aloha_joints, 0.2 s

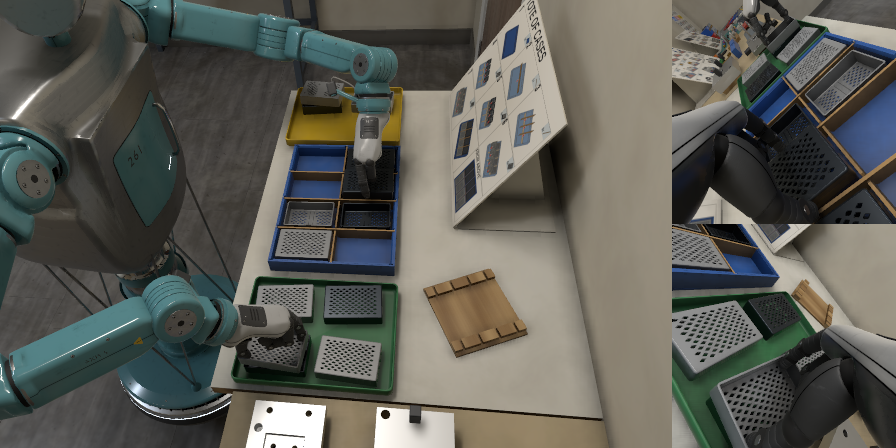R joints 24 83 -27 126 63 -50 25, 438 -332 46, 0 0 -100, 94 35 0, 49, tips 16 0 124, 22 92 126, 5 36 73. L joints 74 19 -59 70 87 -75 -49, 562 43 51, 1 -1 -100, -1 100 -1, 42, tips 15 -7 124, 15 -84 125, 7 -45 62. Torso joints 267. Base. Camera 647 -716 826, -13 63 -76, 99 11 -8
[1.299, 0.330, -1.031, 1.219, 1.526, -1.308, -0.853, 0.44, 0.015, -0.007, 0.124, 0.015, -0.084, 0.125, 0.007, -0.045, 0.062, 0.422, 1.445, -0.469, 2.203, 1.100, -0.875, 0.428, 0.51, 0.016, 0.000, 0.124, 0.022, 0.092, 0.126, 0.005, 0.036, 0.073, 0.267, 0.000, 0.000, 0.000]

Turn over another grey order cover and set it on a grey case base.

[1.299, 0.330, -1.031, 1.219, 1.526, -1.308, -0.853, 0.28, 0.015, -0.016, 0.124, 0.015, -0.075, 0.125, 0.007, -0.045, 0.062, 0.423, 1.446, -0.468, 2.204, 1.103, -0.877, 0.427, 0.59, 0.015, -0.005, 0.123, 0.022, 0.098, 0.125, 0.005, 0.036, 0.074, 0.267, 0.000, 0.000, 0.000]
